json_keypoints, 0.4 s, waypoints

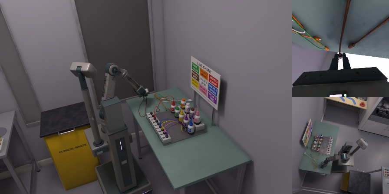R 259 -461 59, 53 -47 -71, 33 88 -33, 12. Base. Camera -1606 340 1295, 78 -33 -53, -44 -89 -9
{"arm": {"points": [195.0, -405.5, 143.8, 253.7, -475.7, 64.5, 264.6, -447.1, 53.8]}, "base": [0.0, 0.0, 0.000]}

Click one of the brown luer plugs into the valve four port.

{"arm": {"points": [171.2, -388.3, 179.6, 226.2, -465.3, 105.0, 229.5, -449.0, 93.4]}, "base": [0.0, 0.0, -0.001]}
